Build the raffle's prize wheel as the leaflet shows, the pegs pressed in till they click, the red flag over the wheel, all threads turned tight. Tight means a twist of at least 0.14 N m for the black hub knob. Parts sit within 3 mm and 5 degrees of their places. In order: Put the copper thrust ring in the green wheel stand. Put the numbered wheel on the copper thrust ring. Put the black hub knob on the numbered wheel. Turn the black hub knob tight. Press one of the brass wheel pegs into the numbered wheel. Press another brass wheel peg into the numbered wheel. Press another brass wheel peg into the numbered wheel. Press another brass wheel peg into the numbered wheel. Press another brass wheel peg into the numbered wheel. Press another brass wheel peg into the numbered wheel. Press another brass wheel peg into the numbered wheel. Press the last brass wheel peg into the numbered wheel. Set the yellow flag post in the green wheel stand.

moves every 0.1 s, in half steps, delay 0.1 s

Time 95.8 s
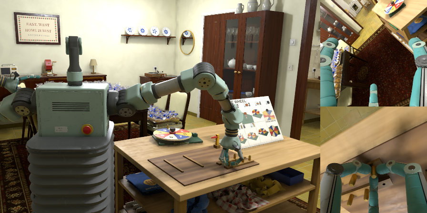C512 R586637571500600500409500542012t500486632i512507632m488507632e543528545 L320564651581535547542521412142t500582647i571459647m429459647e271597578

Rt500499500i500499500m500499500
Rt500506496i491494493m509495493
R496500501t500513490i482490484m518490484
R496490501t500518485i477487477m523487477
R496476501t500517486
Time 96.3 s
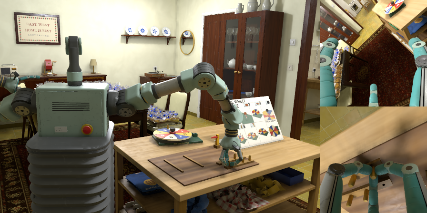C512 R586638571500600500409500542006t500489632i510506632m490505632e543528545 L320564651581535547542521412142t500582647i571459647m429459647e271597578

R497452503t500514490i483489484m520490483
R494432506t500511492i485490487m517492486e483476482
R482414521500498500500e476460485
R466410541500496500500e473454496
R447424567e477454514
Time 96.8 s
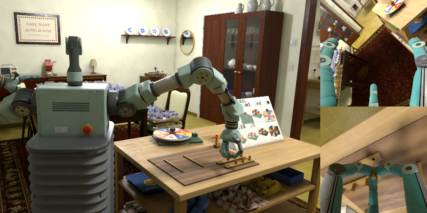C512 R585626572500600500409500542006t500489632i509506632m490505632e539521543 L320564651581535547542521412142t500582647i571459647m429459647e271597578

R433450587498496501500e486466528
R424474598t500512491
R423490601500496500500
R421498601500496500500
R421502603500496500500
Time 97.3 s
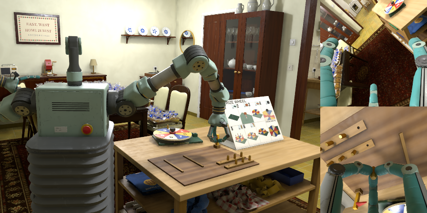C512 R572615590500600499408501539006t500489632i509506632m490505632e534511551 L320564651581535547542521412142t500582647i571459647m429459647e271597578

R419502604501496502500i486489486
R419502604503496501500
R419502604503496501500
R419502602500496500500m517493486
R421500603500496500500t500513490i483488484m520491483
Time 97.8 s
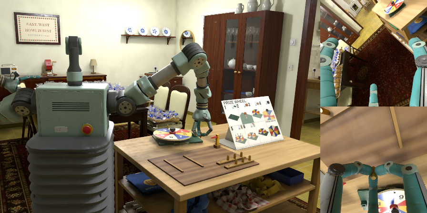C512 R554615614500600500407500536006t500489632i509506632m490505632e534509567 L320564651581535547542521412142t500582647i571459647m429459647e271597578

R421502601t500512491i486489486m518493486
R421504603503496501500
R423508601t500513490i484488484m520492483
R428516597502496499500t500515488i481487481m522490480
R434528586500496500500t500517487i480486479m523489478e498532568
